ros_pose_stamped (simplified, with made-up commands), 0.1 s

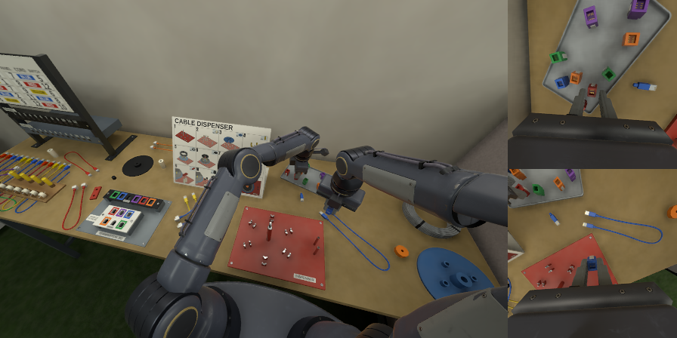R 416 -150 167, 8 -3 -100, -38 -92 0, 16. L 655 -47 49, 14 0 -99, -98 -15 -14, 25. Base. Camera 51 17 692, 66 15 -73, 22 -97 0
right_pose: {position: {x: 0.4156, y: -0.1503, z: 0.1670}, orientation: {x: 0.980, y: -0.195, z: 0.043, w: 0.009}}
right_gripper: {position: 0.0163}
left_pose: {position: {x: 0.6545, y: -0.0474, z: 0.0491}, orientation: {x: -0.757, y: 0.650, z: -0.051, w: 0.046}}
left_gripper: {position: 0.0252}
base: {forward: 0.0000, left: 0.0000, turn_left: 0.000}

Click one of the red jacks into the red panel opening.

right_pose: {position: {x: 0.4155, y: -0.1504, z: 0.1670}, orientation: {x: 0.980, y: -0.195, z: 0.043, w: 0.009}}
right_gripper: {position: 0.0000}
left_pose: {position: {x: 0.6565, y: -0.0468, z: 0.0362}, orientation: {x: -0.758, y: 0.649, z: -0.051, w: 0.046}}
